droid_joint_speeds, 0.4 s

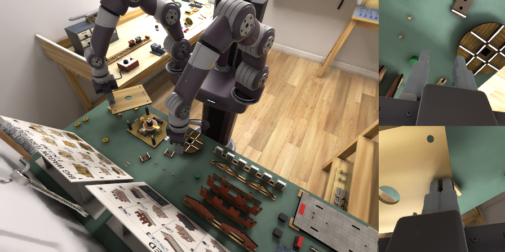R joints 23 16 26 101 0 35 -86, 399 -336 891, 2 -1 -100, 89 -46 2, 4. L joints -15 15 28 99 0 38 -51, 416 91 892, -1 0 -100, -92 -39 0, 34. Torso joints 640. Base. Camera 731 349 1508, -52 -36 -77, -58 82 1

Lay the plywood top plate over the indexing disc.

[-0.30, -0.28, 0.10, 0.34, -0.01, -0.15, 1.59, 1.00, 0.00, 0.00, 0.00, 0.00, 0.00, 0.00, 0.00, 0.64, 0.000, 0.000, 0.000, 0.000]
